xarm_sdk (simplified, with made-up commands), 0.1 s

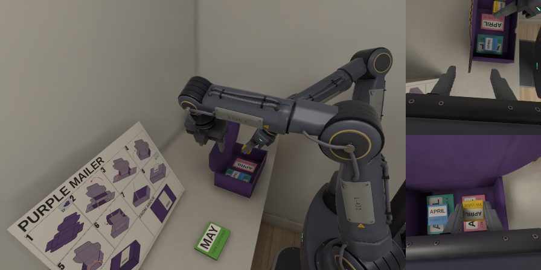R 453 -80 98, 54 1 -84, 2 -100 0, 33. L 511 121 219, 2 -44 -90, -100 -3 -1, 59. Base. Camera 261 641 628, 40 -74 -54, -88 -48 0
right.set_servo_cartesian([452.6, -79.9, 98.2, 180.0, -32.5, 1.0])
right.set_gripper_position(258)
left.set_servo_cartesian([511.5, 121.4, 218.9, -179.4, -25.9, -88.6])
left.set_gripper_position(459)
base.move(0.0, 0.0, 0.0)

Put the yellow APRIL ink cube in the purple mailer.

right.set_servo_cartesian([452.3, -79.8, 71.1, 180.3, -31.9, 1.3])
right.set_gripper_position(233)
left.set_servo_cartesian([512.0, 121.5, 218.5, -179.4, -25.9, -88.6])
